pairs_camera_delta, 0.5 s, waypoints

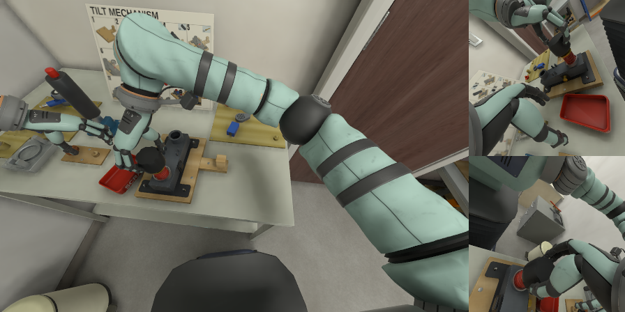R -188 5 344, -4 52 85, -59 68 -44, 46, tips 13 9 105, 20 67 105, 5 68 105. L -359 -26 393, -3 53 85, -88 40 -28, 65, tips 13 -1 105, 20 -78 106, 5 -78 105. Base. Head -6 42. Camera 440, 3 -53 -85

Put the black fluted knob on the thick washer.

R: position x=+0 y=+3 z=+5 rotation rx=-0.4 ry=+5.3 rz=+8.5 grip=-15 thumb thumb_x=+1 thumb_y=+20 thumb_z=-3 index index_x=-1 index_y=-9 index_z=-1 middle middle_x=+0 middle_y=-10 middle_z=-2 | L: position x=+1 y=+0 z=+0 grip=+1 thumb thumb_x=+0 thumb_y=+0 thumb_z=+0 middle middle_x=+0 middle_y=+0 middle_z=+0 | base forward=+0 left=+0 turn_left=+0.0 | head pan=+0.1 tilt=+0.0
